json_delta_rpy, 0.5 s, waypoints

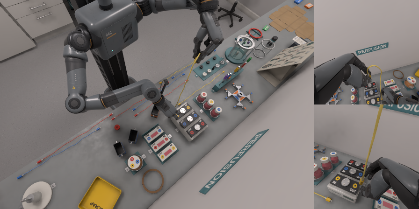R 607 -46 982, 5 39 -92, 99 -14 -1, 32, tips 17 22 123, 26 71 124, 6 71 124, -13 40 67. L 588 17 1368, 1 -41 -91, -100 0 -1, 0, tips 17 -40 123, 25 -60 127, 6 -32 114, -14 -43 56. Base. Camera 730 -365 1780, -24 32 -92, 71 70 6

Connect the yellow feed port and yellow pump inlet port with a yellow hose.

{"right": {"position": {"x": 0.0, "y": 5.7, "z": 0.0}, "rotation": {"roll": 0.1, "pitch": -0.1, "yaw": -0.1}, "grip": 0.31, "thumb": {"thumb_x": 0.0, "thumb_y": 2.0, "thumb_z": 0.0}, "index": {"index_x": 0.0, "index_y": -2.0, "index_z": 0.0}, "middle": {"middle_x": 0.0, "middle_y": -2.0, "middle_z": 0.0}, "ring": {"ring_x": -0.4, "ring_y": -0.1, "ring_z": -0.5}}, "left": {"position": {"x": 0.2, "y": -0.7, "z": -0.3}, "rotation": {"roll": 0.2, "pitch": 0.2, "yaw": 0.1}, "thumb": {"thumb_x": 9.2, "thumb_y": -42.0, "thumb_z": -26.0}, "index": {"index_x": -3.0, "index_y": 44.9, "index_z": -25.0}, "middle": {"middle_x": 0.0, "middle_y": 3.9, "middle_z": -3.4}, "ring": {"ring_x": 0.2, "ring_y": 0.9, "ring_z": -0.1}}}
